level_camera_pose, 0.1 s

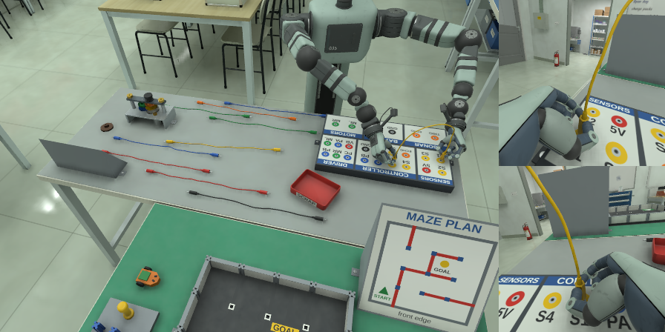R 462 868 814, 70 56 -44, -52 -2 -86, 2, tips 15 28 90, 16 48 91, 5 37 53, -9 36 47. L 627 866 826, -71 56 -42, -47 7 88, 2, tips 16 -28 90, 16 -48 91, 5 -38 53, -9 -36 47. Base. Camera 925, -4 73 69, 100 5 0
R616717454570556456448498414002t500500500i500500500m500500500r500500500 L657717456429556458453507588002t500500500i500500500m500500500r500500500 B500500500

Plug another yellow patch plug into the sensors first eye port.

R616718454570557457449498414000t500511495i502490494 L657718457429556458453506588000t500490495i502509495
